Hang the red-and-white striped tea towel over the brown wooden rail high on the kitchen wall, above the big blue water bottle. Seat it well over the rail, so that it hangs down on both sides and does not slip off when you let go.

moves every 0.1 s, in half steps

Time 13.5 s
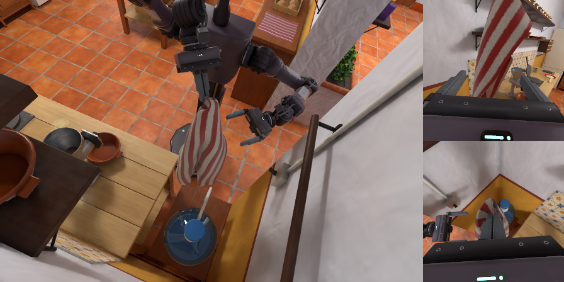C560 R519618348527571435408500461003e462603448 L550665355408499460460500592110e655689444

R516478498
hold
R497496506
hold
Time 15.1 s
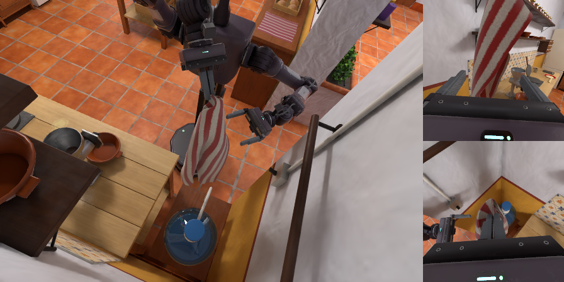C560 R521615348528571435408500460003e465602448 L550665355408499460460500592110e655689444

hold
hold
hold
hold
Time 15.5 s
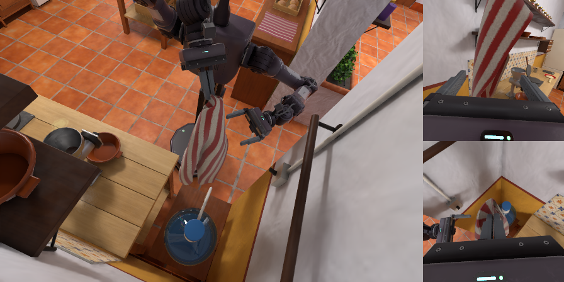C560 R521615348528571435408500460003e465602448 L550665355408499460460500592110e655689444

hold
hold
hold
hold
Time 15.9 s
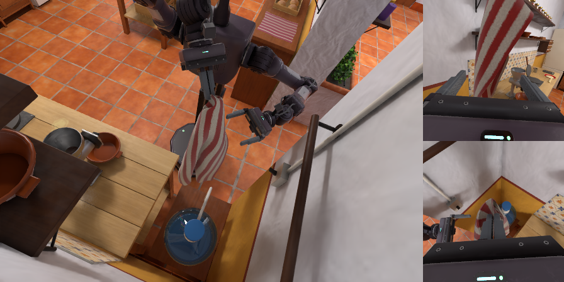C560 R521615348528571435408500460003e465602448 L550665355408499460460500592110e655689444

hold
hold
hold
hold
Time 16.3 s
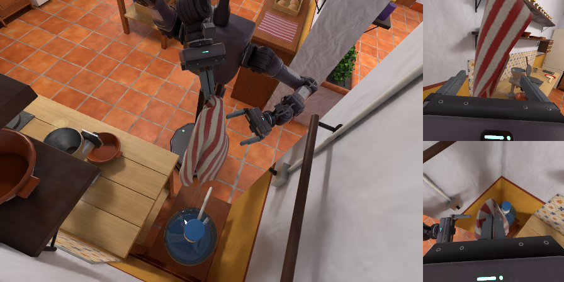C560 R521615348528571435408500460003e465602448 L550665355408499460460500592110e655689444

hold
hold
hold
hold
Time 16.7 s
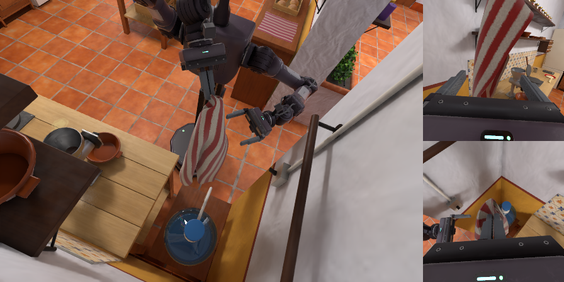C560 R521615348528571435408500460003e465602448 L550665355408499460460500592110e655689444

hold
hold
hold
hold
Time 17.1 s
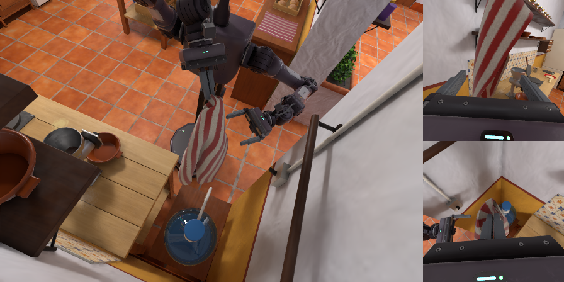C560 R521615348528571435408500460003e465602448 L550665355408499460460500592110e655689444

hold
hold
hold
hold
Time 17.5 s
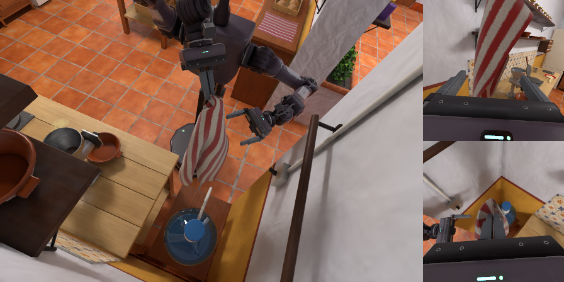C560 R521615348528571435408500460003e465602448 L550665355408499460460500592110e655689444

hold
hold
hold
hold
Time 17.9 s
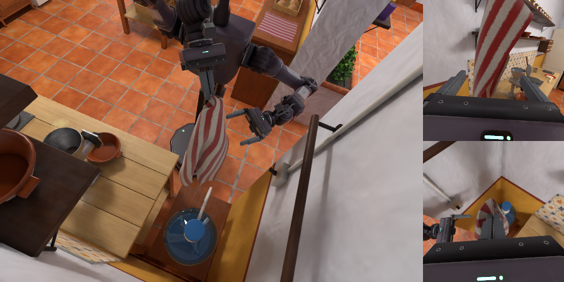C560 R521615348528571435408500460003e465602448 L550665355408499460460500592110e655689444

hold
hold
hold
hold
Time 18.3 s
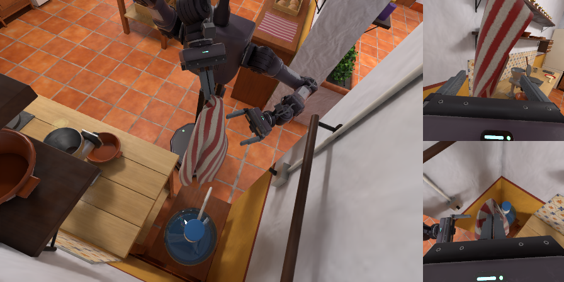C560 R521615348528571435408500460003e465602448 L550665355408499460460500592110e655689444

hold
L471500487
L443504472e513430431
L433506467500500498500e513404421
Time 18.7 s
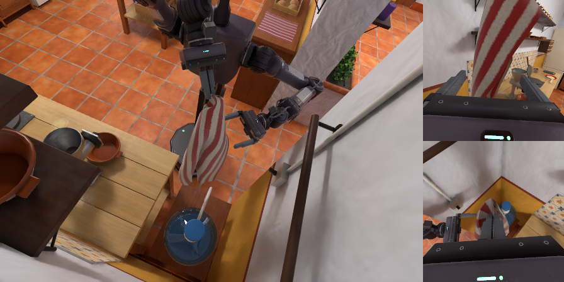C560 R521615348528571435408500460003e465602448 L543665351408500460460500592110e656682437

L435506469e502404422
L438502475e490414423
L442500480e480426425
L444496482e471440429
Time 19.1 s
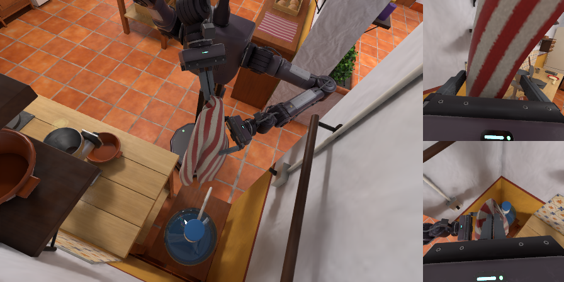C560 R521615347528571435408500460003e465602448 L529666344408500460460500592110e655664421

L444496482e467452430
L444498480e463464434
L448498482
R498500504 L467500490
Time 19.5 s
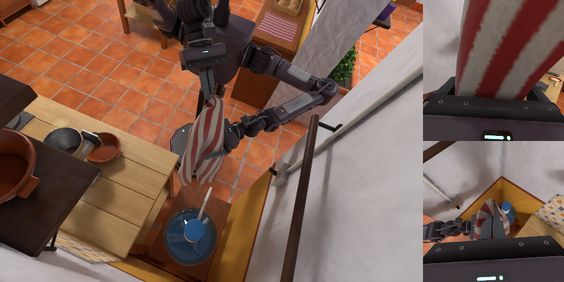C560 R521615347528571435408500460003e465602448 L518666340408500460460500592110e647655408

hold
hold
L501496506500500502460
L499496506500500500460
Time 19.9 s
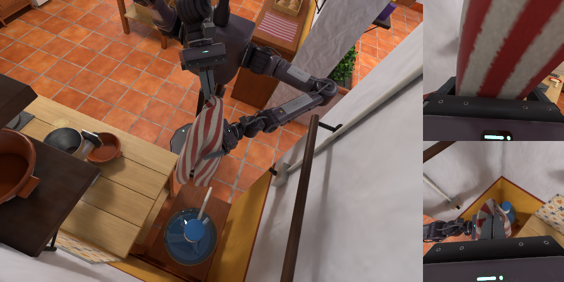C560 R521615348528571435408500460003e465602448 L518666340408499460460500592110e646655406

L498498504500500500460
L498498502500500500460
L498500502500500500490
L498498504500500500490
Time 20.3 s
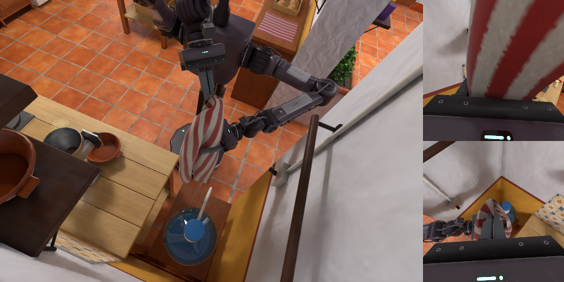C560 R521615347528571435408500460003e465602448 L517666340408500460460500592065e646655406

L499498506500500500490
L499496506500500500490
L500496504498500500490
L498498504498500500490
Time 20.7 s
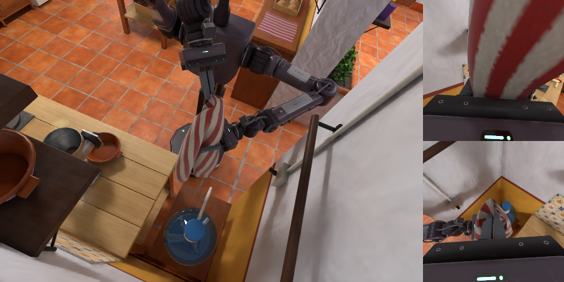C560 R521615348528571435408500460003e465602448 L518666340408499460460500592055e646655406

L498500504500500500490
L498500504500500500490
L500498504500500500460
L500498504500500500490
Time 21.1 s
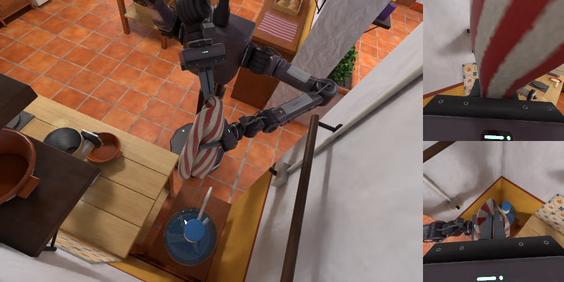C560 R521615348528571435408500460003e465602448 L518666340408499460460500592025e646655406

L500498504500500500490
L500498504500500500490
L498498504500500500490
L498498504500500500490
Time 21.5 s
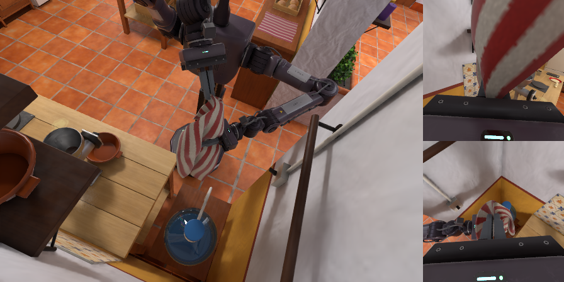C560 R521615348528571435408500460003e465602448 L518666340408499460460500592010e646655406

L498498504500500498495
L500498504500500498495
L500498504500500500495
hold
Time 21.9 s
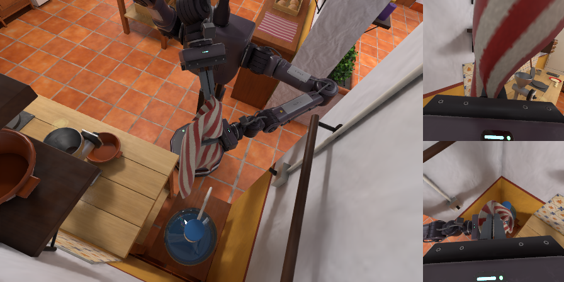C560 R521615348528571435408500460003e465602448 L518666340408500460460500592002e646655406

hold
hold
hold
hold
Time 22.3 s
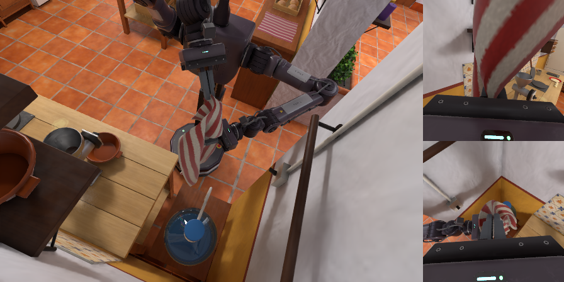C560 R521615348528571435408500460003e465602448 L518666340408500460460500592002e646655406

hold
hold
hold
hold
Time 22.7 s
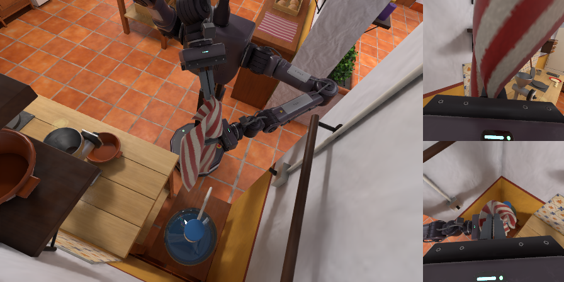C560 R521615348528571435408500460003e465602448 L518666340408500460460500592002e646655406

hold
hold
hold
hold
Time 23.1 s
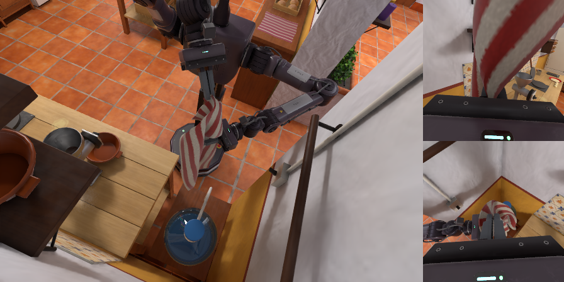C560 R521615348528571435408500460003e465602448 L518666340408500460460500592002e646655406

hold
hold
hold
hold
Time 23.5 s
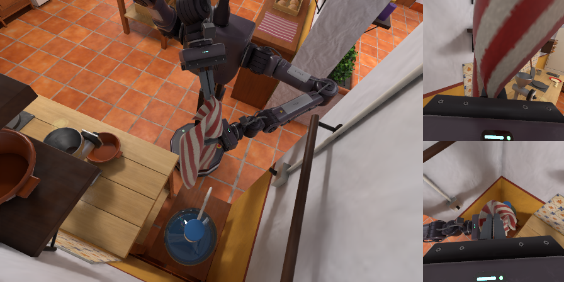C560 R521615348528571435408500460003e465602448 L518666340408500460460500592002e646655406

hold
hold
hold
hold
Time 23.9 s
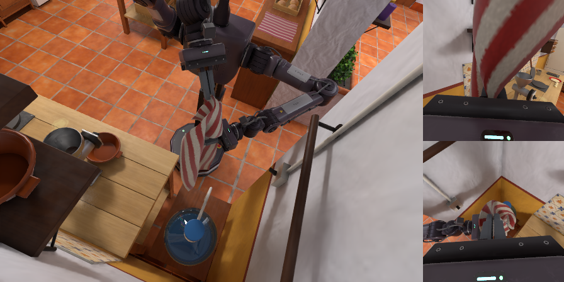C560 R521615348528571435408500460003e465602448 L518666340408500460460500592002e646655406

hold
hold
hold
hold
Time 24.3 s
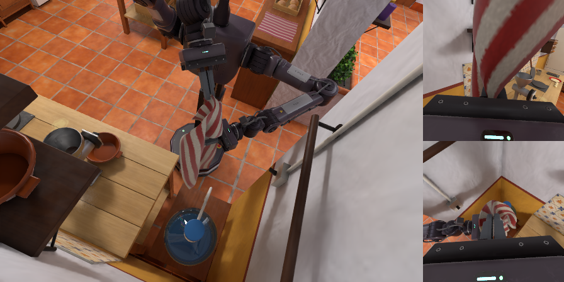C560 R521615348528571435408500460003e465602448 L518666340408500460460500592002e646655406

hold
hold
hold
hold
